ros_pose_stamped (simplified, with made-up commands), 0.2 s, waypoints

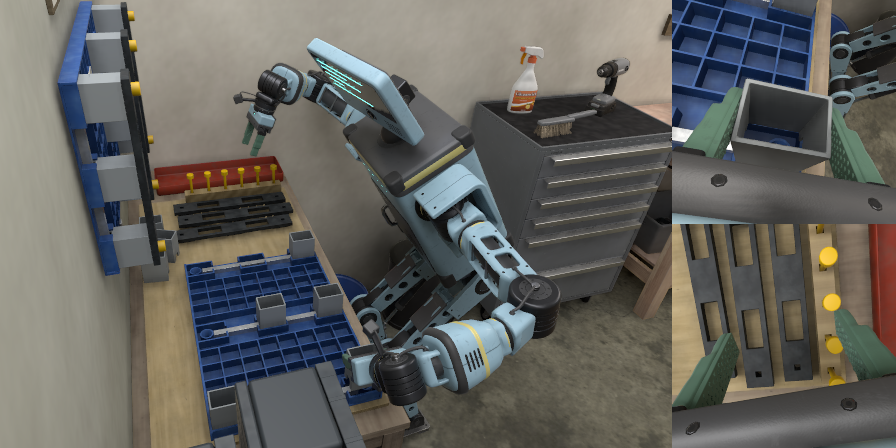R 456 -351 227, 38 4 -92, 9 -100 -1, 80. L 387 474 117, -1 -81 -59, -100 2 0, 65. Base. Camera 738 1171 974, -30 -77 -56, -94 33 5
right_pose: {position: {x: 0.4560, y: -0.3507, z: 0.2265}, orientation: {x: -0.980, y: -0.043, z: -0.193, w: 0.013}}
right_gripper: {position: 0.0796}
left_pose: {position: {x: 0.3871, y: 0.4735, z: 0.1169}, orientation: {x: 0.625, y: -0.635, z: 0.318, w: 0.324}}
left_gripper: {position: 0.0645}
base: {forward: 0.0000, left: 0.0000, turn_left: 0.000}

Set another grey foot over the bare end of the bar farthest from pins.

left_pose: {position: {x: 0.3864, y: 0.4744, z: 0.1089}, orientation: {x: 0.625, y: -0.632, z: 0.323, w: 0.323}}
left_gripper: {position: 0.0567}
base: {forward: -0.0002, left: 0.0001, turn_left: 0.000}
